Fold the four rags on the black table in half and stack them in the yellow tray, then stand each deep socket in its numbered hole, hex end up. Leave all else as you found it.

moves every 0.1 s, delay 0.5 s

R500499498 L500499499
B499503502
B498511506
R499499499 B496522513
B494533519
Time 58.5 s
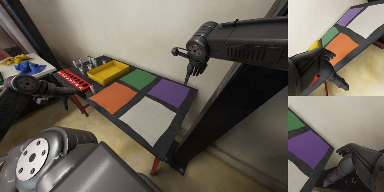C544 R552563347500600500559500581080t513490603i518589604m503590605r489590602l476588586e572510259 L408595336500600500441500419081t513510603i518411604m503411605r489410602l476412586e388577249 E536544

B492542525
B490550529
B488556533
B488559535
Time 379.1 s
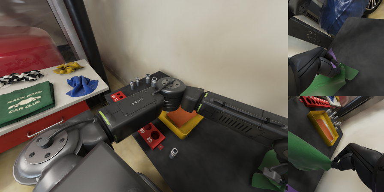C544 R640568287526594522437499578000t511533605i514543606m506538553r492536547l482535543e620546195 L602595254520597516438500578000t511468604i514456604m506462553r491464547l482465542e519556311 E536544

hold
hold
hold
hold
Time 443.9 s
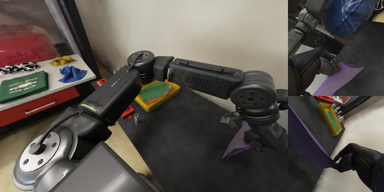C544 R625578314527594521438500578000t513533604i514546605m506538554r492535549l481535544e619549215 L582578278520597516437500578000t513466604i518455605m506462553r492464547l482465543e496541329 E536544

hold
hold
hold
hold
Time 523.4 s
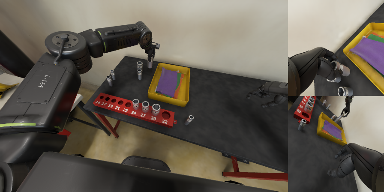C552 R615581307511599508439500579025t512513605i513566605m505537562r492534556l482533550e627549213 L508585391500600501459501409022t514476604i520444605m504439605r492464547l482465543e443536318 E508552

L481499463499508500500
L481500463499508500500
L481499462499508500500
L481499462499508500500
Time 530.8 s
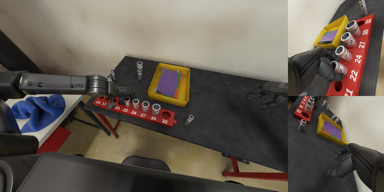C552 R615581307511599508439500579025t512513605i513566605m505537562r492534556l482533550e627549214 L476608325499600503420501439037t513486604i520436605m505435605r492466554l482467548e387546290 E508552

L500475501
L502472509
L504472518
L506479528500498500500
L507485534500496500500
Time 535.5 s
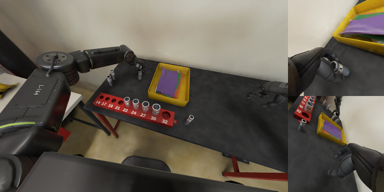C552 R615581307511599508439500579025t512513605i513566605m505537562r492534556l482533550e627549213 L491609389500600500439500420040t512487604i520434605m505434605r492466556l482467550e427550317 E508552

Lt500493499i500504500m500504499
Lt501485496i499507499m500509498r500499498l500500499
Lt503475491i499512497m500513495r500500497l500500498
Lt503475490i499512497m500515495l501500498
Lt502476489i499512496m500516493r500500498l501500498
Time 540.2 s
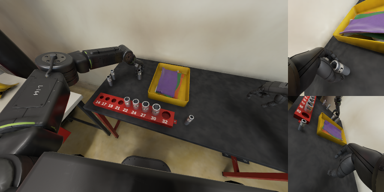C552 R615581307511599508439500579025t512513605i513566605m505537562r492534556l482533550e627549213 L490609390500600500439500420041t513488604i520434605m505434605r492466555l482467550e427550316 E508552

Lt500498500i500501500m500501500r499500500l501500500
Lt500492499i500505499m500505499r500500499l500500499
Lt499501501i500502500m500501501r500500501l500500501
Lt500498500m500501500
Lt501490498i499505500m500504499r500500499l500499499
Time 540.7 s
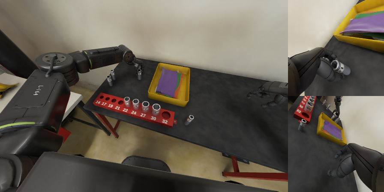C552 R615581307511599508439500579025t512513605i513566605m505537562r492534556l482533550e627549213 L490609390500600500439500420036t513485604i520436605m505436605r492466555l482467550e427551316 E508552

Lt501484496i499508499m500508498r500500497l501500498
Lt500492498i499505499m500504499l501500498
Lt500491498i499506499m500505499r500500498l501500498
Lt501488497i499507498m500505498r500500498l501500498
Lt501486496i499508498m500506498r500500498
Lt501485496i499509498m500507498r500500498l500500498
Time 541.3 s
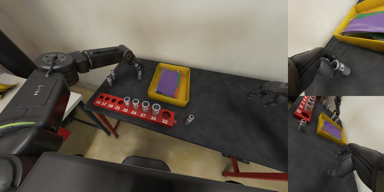C552 R615581307511599508439500579025t512513605i513566605m505537562r492534556l482533550e627549213 L490609390500600500439500420024t513477604i520440605m505440605r492466555l482467549e427551316 E508552

Lt501484495r500500498l500500498
Lm500507498r500500498
hold
Li499509498m500508498r500499498l500499499
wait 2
L499495499e500496500
Re499497501 L499490499e500493500
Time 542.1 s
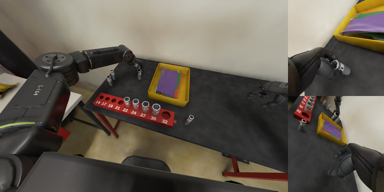C552 R615581307511599508439500579025t512513605i513566605m505537562r492534556l482533550e627549213 L490609390500600500439500420023t513477604i520441605m505442605r492467549l483467545e427551316 E508552

L499483499r499499499l500499499e500491500
L499476499t502482494i499511497m500509497e499489499
L499468498t502479493i499512497m500510496e498487499
L499463498r500499499e498483498
L498460496e496482497
L496459494t502478492r500499500e494481496
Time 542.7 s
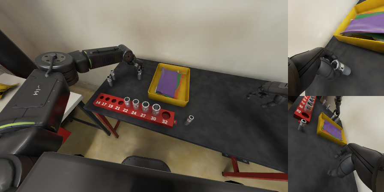C552 R615582307511599508439500579025t512513605i513566605m505537562r492534556l482533550e627549213 L489609390500600500439500420023t513477604i520441605m505442605r492466548l482466544e427550316 E508552

L494461489e489481494
L492464483e484482492
L489472476500501499500e478484490
L487481470500502499500e472489487
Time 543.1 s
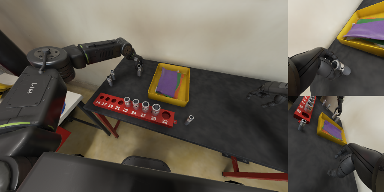C552 R615581307511599508439500579025t512513605i513566605m505537562r492534556l482533550e627549213 L489599390500600500439500420022t513477604i521442605m505442605r491464547l482465543e426546316 E508552

L485490465499503500500e470491485
L484495463499504500500e469494484
L483498462499504500500
L483499462499504500500
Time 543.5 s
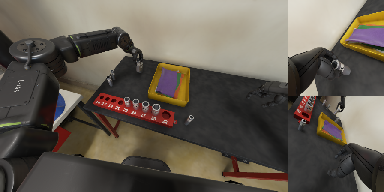C552 R615581307511599508439500579025t512513605i513566605m505537562r492534556l482533550e627549213 L488588386500600500439500420022t513477604i521442605m505442605r491464547l482465543e423540314 E508552

L483499461
L483499461500503500500
L483500461500504500500
L483500462
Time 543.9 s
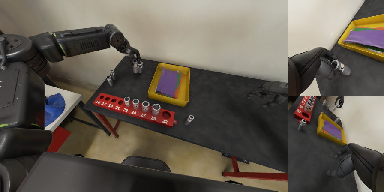C552 R615581307511599508439500579025t512513605i513566605m505537562r492534556l482533550e627549213 L484584376500600500437500422022t513477604i521442605m505442605r491464547l482465543e413536310 E508552

L483499462499504500500e474501478
L483499462499504500500t503479492e475500477
L484499462499504500500
L484500461499504500500
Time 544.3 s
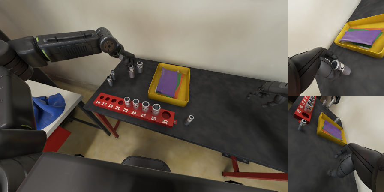C552 R615581307511599508439500579025t512513605i513566605m505537562r492534556l482533550e627549213 L479584365500600501435501424022t513477604i521442605m505442605r491464547l482465543e404536304 E508552

L484500461
L483500461499503500500
L483499462499504500500
L484500463499504500500
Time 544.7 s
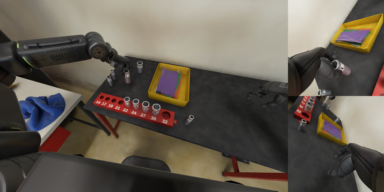C552 R615581307511599508439500579025t512513605i513566605m505537562r492534556l482533550e627549213 L474584353500600501432501427022t513476604i521442605m505442605r491464547l482465543e395536297 E508552

L485507465499504500500
L487515470
L491525478
L495531487
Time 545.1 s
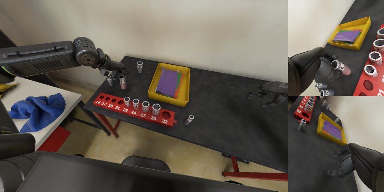C552 R615581307511599508439500579025t512513605i513566605m505537562r492534556l482533550e627549214 L469584342500600501429500429022t513476604i521442605m505442605r491464547l482465543e388538289 E508552

L498533494
L499531498i497513496
L499525499
L499519499e501502502
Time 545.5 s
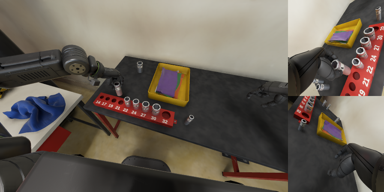C552 R615581307511599508439500579025t512513605i513566605m505537562r492534556l482533550e627549214 L465587331500600500427500432022t513476604i521442605m505442605r491464547l482465543e382541281 E508552

hold
L500505499
hold
hold
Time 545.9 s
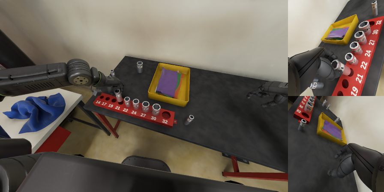C552 R615581307511599508439500579025t512513605i513566605m505537562r492534556l482533550e627549214 L464597329500600500426500432022t513477604i520442605m505442605r491464547l482465543e380545279 E508552

hold
hold
hold
hold
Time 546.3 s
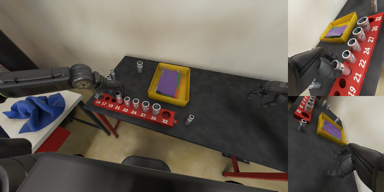C552 R615581307511599508439500579025t512513605i513566605m505537562r492534556l482533550e627549214 L464601329500600500426500432022t513477604i520442605m505442605r491464547l482465543e380545280 E508552

L500499499
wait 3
L500499499501500499500
hold
L500500499
L500501499
L500503499
L500504499
L499505499
L499506499
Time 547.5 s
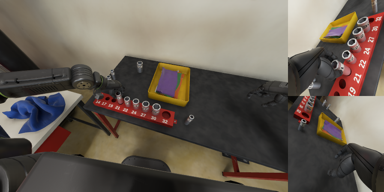C552 R615581307511599508439500579025t512513605i513566605m505537562r492534556l482533550e627549214 L464601329501600500426501432022t513477604i520442605m505442605r491464547l482465543e380545280 E508552

L499506499
L500506499
L500505499
L500505499
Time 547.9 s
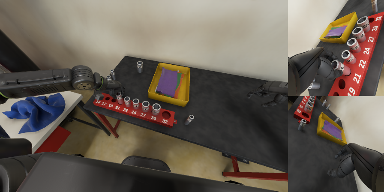C552 R615581307511599508439500579025t512513605i513566605m505537562r492534556l482533550e627549214 L464602329501600500426501432022t513477604i520442605m505442605r491464547l482465543e381546280 E508552

L499505499
L499505499
L499506499
L500506499
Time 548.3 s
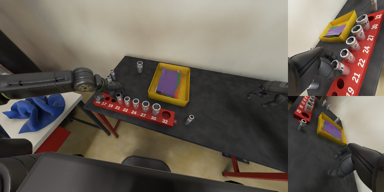C552 R615581307511599508439500579025t512513605i513566605m505537562r492534556l482533550e627549214 L464604329501600500426501432022t513477604i520442605m505442605r491464547l482465543e381546280 E508552

L500506499
L500505500
L500505499
L500499499
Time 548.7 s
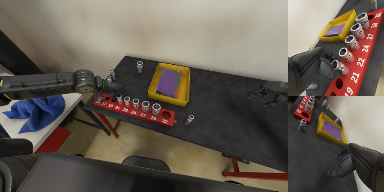C552 R615581307511599508439500579025t512513605i513566605m505537562r492534556l482533550e627549214 L464606329501600500426501432022t513477604i520442605m505442605r491464547l482465543e381547281 E508552

Lt501479493i499512497
hold
L499499499
L499499499
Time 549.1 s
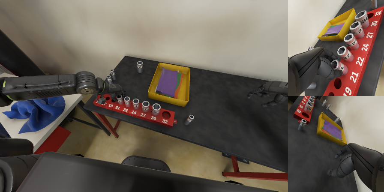C552 R615581307511599508439500579025t512513605i513566605m505537562r492534556l482533550e627549214 L464608329501600500426501432022t513477604i519442605m505442605r491464547l482465543e381548281 E508552

hold
Lt502484495i499509497m500507497
Lt501494499i500503499m500503499
Lt500501500i500499500m500499500
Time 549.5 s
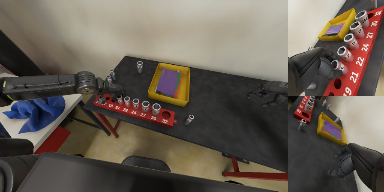C552 R615581307511599508439500579025t512513605i513566605m505537562r492534556l482533550e627549214 L464608329501600500426501432022t513477604i520442605m505442604r491464547l482465543e381548281 E508552

Lt500501500i500499500m500499500
hold
Lt500501500i500499500m500499500
Lt500504500i499496500m500496500
Lt500505500i499495500m500495500
Li500497500m500497500r500500501l500500501
Li500499500m500501500r500502503l500500502
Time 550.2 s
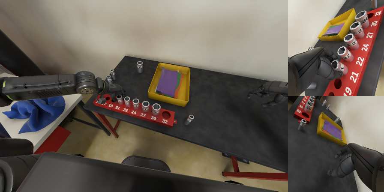C552 R615581307511599508439500579025t512513605i513566605m505537562r492534556l482533550e627549214 L464608329501600500426501432025t513479604i521441605m505441605r491464547l482465543e381548281 E508552

Li500501500m500501500r500502505l500501503
Lr500501503l501502505
Lr500500502l500501503
Lr500500502l500500502
Ll500500501
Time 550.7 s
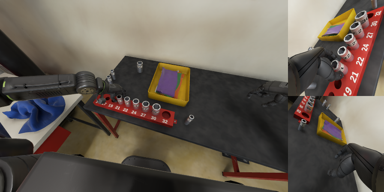C552 R615581307511599508439500579025t512513605i513566605m505537562r492534556l482533550e627549214 L464608329501600500426501432035t513483604i520436605m505436605r491464547l482465543e381548281 E508552

Lr500500502l500500501
Lr500500502l500500501
hold
L500496499
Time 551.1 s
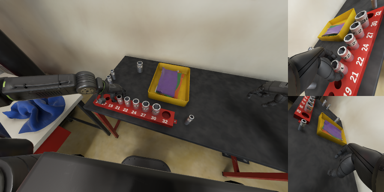C552 R615581307511599508439500579025t512513605i513566605m505537562r492534556l482533550e627549214 L464608329501600500426501432034t513484604i520437605m505437605r492466552l482466548e381548281 E508552

L500490499r500500501l501500501
L500482500
L499476501
L495472506l500501500
L491472513
L486478523
L483486529500499500500t500501500
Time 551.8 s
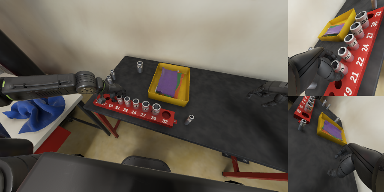C552 R615581307511599508439500579025t512513605i513566605m505537562r492534556l482533550e627549214 L464607329501600500426501432034t513484604i520437605m505437605r492466555l482466549e381547281 E508552

L480493534500498500500
L479497535500497501500i500499500m500499500
L478499536500497501500
L478499536t500501500
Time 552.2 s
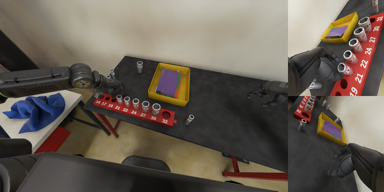C552 R615581307511599508439500579025t512513605i513566605m505537562r492534556l482533550e627549214 L463599331501600501426501432034t513484604i520437605m505437605r492466555l482467550e380545280 E508552

L479499536501497500500e506495509
L479499536501497500500m500499500e508496512
L479499536501497500500
L479499535500497501500t500501500i500499500
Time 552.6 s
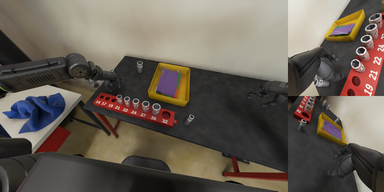C552 R615581307511599508439500579025t512513605i513566605m505537562r492534556l482533550e627549214 L458596341501600500427501431035t513485604i520437605m505437605r492466555l482467550e381545280 E508552

L478500535500497501500
L479500535
L481503532501498500500
L484505528
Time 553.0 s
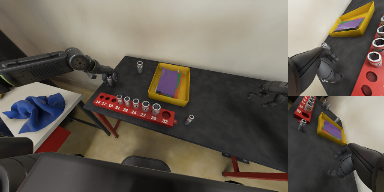C552 R615581307511599508439500579025t512513605i513566605m505537562r492534556l482533550e627549214 L451596352500600500429500429037t513485604i520436605m505436605r492466555l482467550e383544283 E508552

L487507521
L490507515
L493505509
hold
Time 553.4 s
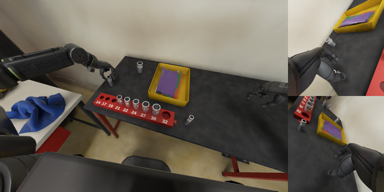C552 R615581307511599508439500579025t512513605i513566605m505537562r492534556l482533550e627549214 L445596364500600499431499427038t512486604i520435605m505435605r492466555l482467550e385544287 E508552

hold
hold
hold
L500502499
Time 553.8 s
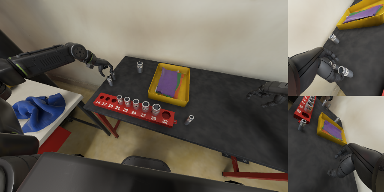C552 R615581307511599508439500579025t512513605i513566605m505537562r492534556l482533550e627549214 L440598372500600500432500427038t512486604i520435605m505435605r492466555l482467550e388545291 E508552

L500505499
L500509499
L499512498
L499515498
L499518498
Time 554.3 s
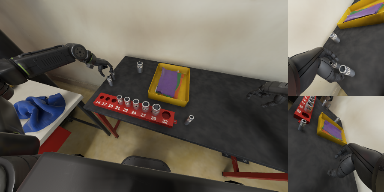C552 R615581307511599508439500579025t512513605i513566605m505537562r492534556l482533550e627549214 L439599373500600500432500427038t512486604i520435605m505435605r492466555l482467550e388546291 E508552

L499519498e502503502
L500517498
L500514499
L500510499
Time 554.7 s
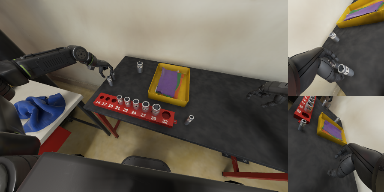C552 R615581307511599508439500579025t512513605i513566605m505537562r492534556l482533550e627549214 L439602373500600500432500427038t512486604i520435605m505435605r492466555l482467550e388547292 E508552

L499506499
hold
hold
hold
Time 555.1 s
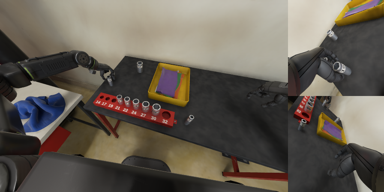C552 R615581307511599508439500579025t512513605i513566605m505537562r492534556l482533550e627549214 L439607372500600500432500427038t512486604i520435605m505435605r492466555l482467550e389548292 E508552

Lt500497500i500503500m500502500
L499500498i500502500m500501500
Lt501489499i499505499m500505499r500500499l500500499
Lt500497500i500504500m500504500r500501500l500500501
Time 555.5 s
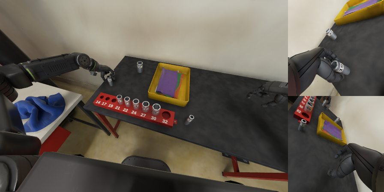C552 R615581307511599508439500579025t512513605i513566605m505537562r492534556l482533550e627549214 L439609372500600500432500427038t512486604i520435605m505435605r492466555l482467550e389548292 E508552

L499499499t500498500i500504500m500504500
Lt500496500r499500500l501500500
Lt501486497i499506499m500505499r500500498l501500498
Lt502479493i499509497m499508497
Lt500504501i500500501m500500501r500500501l500500501
Lt500501501i500501500m500501500l500500501
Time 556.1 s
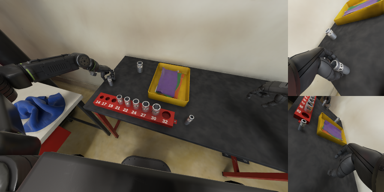C552 R615581307511599508439500579025t512513605i513566605m505537562r492534556l482533550e627549214 L439609372500600500432500426027t513479604i520439605m505439604r492466555l482467549e389548292 E508552

Lt500492498i499506499m500505499r500499500l500499500
Lt501480493i499510497m500509497r500500497l501500498
Lt502478492i499510497m500510497l501500498
Lt502479492i499511497m500511496r500500498l501500498
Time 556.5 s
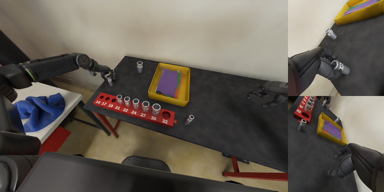C552 R615581307511599508439500579025t512513605i513566605m505537562r492534556l482533550e627549214 L439609372500600500432500427021t513475603i520442605m505441605r492467554l482467549e389548292 E508552

Li498512497r500500498l500500498
Lr500500498l500500498
Lr500500498l500500498
hold
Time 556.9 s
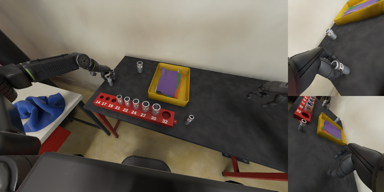C552 R615581307511599508439500579025t512513605i513566605m505537562r492534556l482533550e627549214 L439609372500600500432500426021t513475604i520442605m505442605r492466554l482467549e389548292 E508552

Lt502479492r500500498l500499498
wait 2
L500495499r500499499l500499499
L500491499
L500483499
